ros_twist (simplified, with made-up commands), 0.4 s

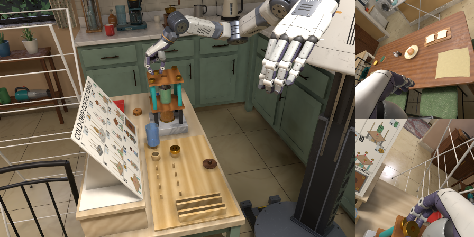R 367 -621 333, -1 0 -100, 74 -67 -1, 19, tips 15 30 124, 24 65 125, 6 63 126, -10 42 56, -22 41 51. L 539 57 562, 0 0 -100, -100 0 0, 96, tips 15 12 123, 21 -106 124, 4 -106 125, -13 -107 122, -28 -104 102. Base. Camera 999 305 773, -53 -67 -52, -76 64 -5

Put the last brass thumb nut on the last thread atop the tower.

right_twist: {linear: {x: -0.076, y: -0.214, z: 0.018}, angular: {x: 0.00, y: -0.01, z: 0.08}}
right_gripper: {position: 0.004}
right_thumb: {thumb_x: 0.000, thumb_y: 0.000, thumb_z: 0.000}
right_index: {index_x: 0.000, index_y: 0.000, index_z: 0.000}
right_middle: {middle_x: 0.000, middle_y: 0.000, middle_z: 0.000}
right_ring: {ring_x: 0.000, ring_y: 0.000, ring_z: 0.000}
right_little: {little_x: 0.000, little_y: 0.000, little_z: 0.000}
left_twist: {linear: {x: 0.000, y: 0.000, z: 0.000}, angular: {x: 0.00, y: 0.00, z: 0.00}}
left_gripper: {position: 0.096}
left_thumb: {thumb_x: 0.000, thumb_y: 0.000, thumb_z: 0.000}
left_index: {index_x: 0.000, index_y: 0.000, index_z: 0.000}
left_middle: {middle_x: 0.000, middle_y: 0.000, middle_z: 0.000}
left_ring: {ring_x: 0.000, ring_y: 0.000, ring_z: 0.000}
left_little: {little_x: 0.000, little_y: 0.000, little_z: 0.000}
cmd_vel: {linear: {x: 0.000, y: 0.000}, angular: {z: 0.000}}
